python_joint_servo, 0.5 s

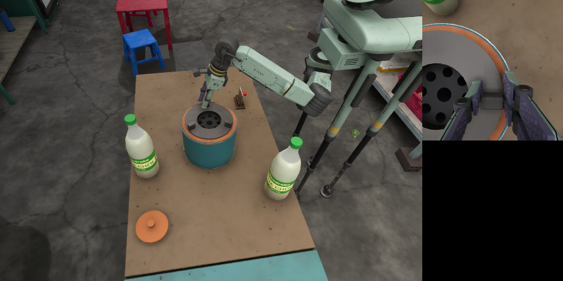R joints -65 109 67 87 80 96 -26, 781 155 210, 32 0 -95, -3 -100 -1, 26. Torso joints 617. Base. Camera 865 914 919, -9 -62 -78, -99 14 1
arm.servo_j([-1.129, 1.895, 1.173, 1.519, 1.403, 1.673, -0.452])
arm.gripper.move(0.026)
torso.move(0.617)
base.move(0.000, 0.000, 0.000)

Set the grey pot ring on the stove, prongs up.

arm.servo_j([-1.132, 1.895, 1.180, 1.533, 1.411, 1.671, -0.455])
arm.gripper.move(0.001)
